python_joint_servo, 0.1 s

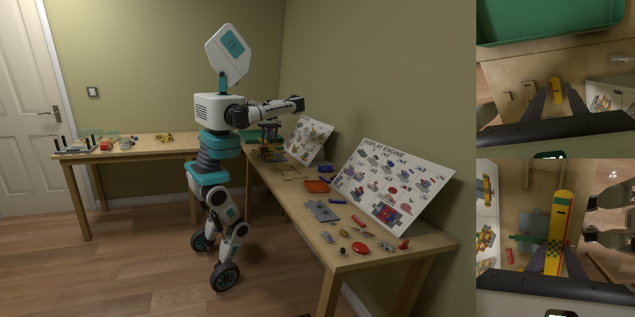R joints 100 12 -98 98 -82 83 11, 403 6 119, 0 0 -100, -96 29 0, 43. L joints 90 24 -101 64 -85 81 -68, 583 176 59, 0 0 -100, 96 -29 0, 50. Torso joints 341. Base. Camera -490 -1144 563, 47 81 -36, 87 -50 2
right.servo_j([1.740, 0.215, -1.717, 1.709, -1.425, 1.442, 0.198])
right.gripper.move(0.043)
left.servo_j([1.579, 0.414, -1.757, 1.110, -1.485, 1.414, -1.181])
left.gripper.move(0.050)
torso.move(0.341)
base.move(0.000, 0.000, 0.000)

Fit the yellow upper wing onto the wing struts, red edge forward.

right.servo_j([1.739, 0.215, -1.717, 1.710, -1.425, 1.442, 0.196])
right.gripper.move(0.035)
